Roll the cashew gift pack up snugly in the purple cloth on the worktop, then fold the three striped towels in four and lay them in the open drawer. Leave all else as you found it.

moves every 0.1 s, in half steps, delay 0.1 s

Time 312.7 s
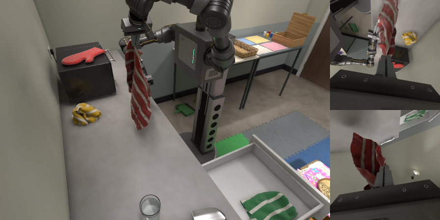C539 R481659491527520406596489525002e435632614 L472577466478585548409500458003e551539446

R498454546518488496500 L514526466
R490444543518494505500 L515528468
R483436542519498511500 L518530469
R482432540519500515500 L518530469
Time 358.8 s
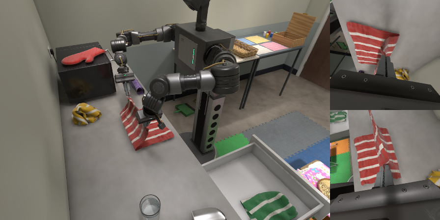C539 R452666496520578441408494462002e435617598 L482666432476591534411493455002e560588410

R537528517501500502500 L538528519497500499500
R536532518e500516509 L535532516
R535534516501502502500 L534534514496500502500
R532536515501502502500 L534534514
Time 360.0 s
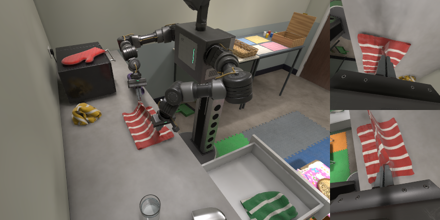C539 R467679503516579441407491463002e435626601 L496680439475592529411490455002e571595406

R498500501
hold
hold
R498500501
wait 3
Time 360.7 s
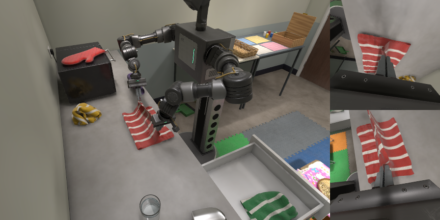C539 R466679503516579441407491463002e435626602 L496680439475592529411490455002e571595406

R504504503500502500500 L504504503
R507508505501502502500 L506508504499498503500
R512512505500502504500 L512512505497498504500
R515516508500504504500 L515516508497498504500
R521522510498504505500 L519522511496498506500
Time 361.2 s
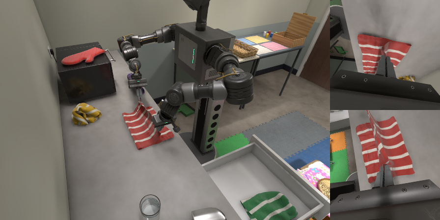C539 R467681504514580441407490464002e436627602 L497681439474592528412489454002e573596406

R521528512499506507500 L521528512496498506500
R521528512499506507500 L524528513495496507500e530534494
R524528513499506507500 L523528511495496509500
R524528513499506507500 L523528511495496509500
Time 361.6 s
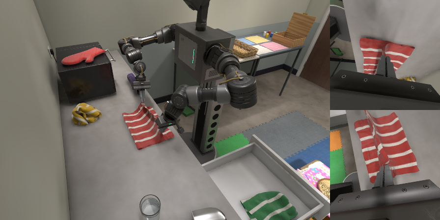C539 R471686506509580440406486468002e436631601 L501686441470592525413484453002e577600405

R524528513500504509500 L523528511495498509500
R521530512500504509500 L524528513495498507500
R519530511499506507500 L520528513495496507500
R519528511499506507500 L520530513495496509500
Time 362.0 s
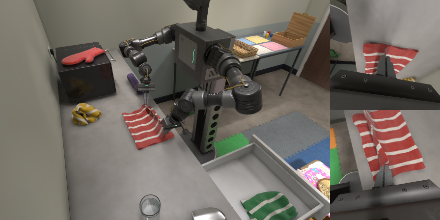C539 R476692508502580440406481471002e438636600 L506692444464591521415478452002e583606405

R519528511499506507500 L519530511494496510500
R518528509500504509500 L521530510494496510500
R516528510499504507500 L521530510495496509500
R513526509499504507500e507516492 L518526509495496507500
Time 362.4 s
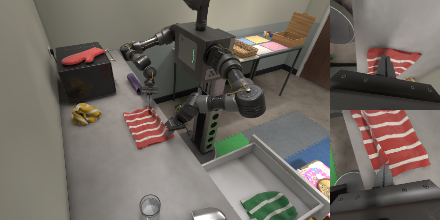C539 R480697510496579439406476474002e440641598 L510698446458589517418471450002e587610405

R513522509500504504500 L515522508495498507500e521522501
R510516506500504504500 L510516506496498506500e515518504
R507512505 L508510503e514512502
L504504500e507504501
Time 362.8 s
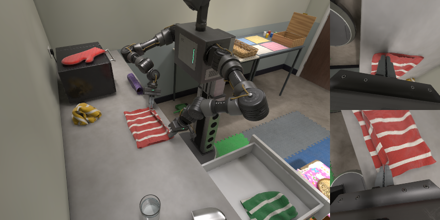C539 R482702511492579439407472477002e441644596 L513703448454588513421466450002e591614405

L503502501e504504500
hold
hold
hold
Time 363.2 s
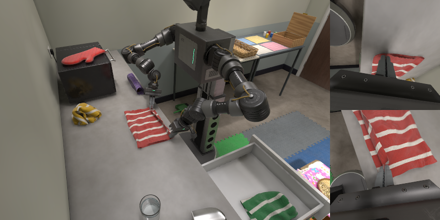C539 R483702512491579439407472477002e441645596 L513703448453587513421465450002e592615405

R501498502501500502528 L501498502500500500528
R504496503 L504494503
R504496504 L505494502
R506494504 L507494501
R510494506 L510496502
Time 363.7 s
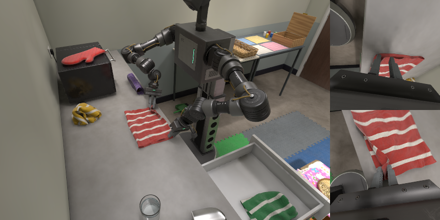C539 R483702512490579439407471477022e441644595 L514702448453587513421465450030e593615405

R512494507 L511496504
R512494512501498497500 L514494502499500498500
R512488514503498496500 L516490501500502496500
R512480519504496494500 L518482500501504493500
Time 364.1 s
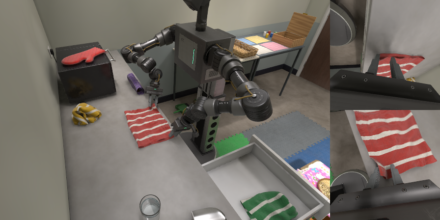C539 R485701514491579439407472477030e441642594 L516702448453587513421465450030e595615405

R512472519505494493500 L519476502502508490500
R505464524509490491500 L514466502498516487500
R498452523513488489500 L506458504495522485500
R489448523514488488500 L497454504491528482500
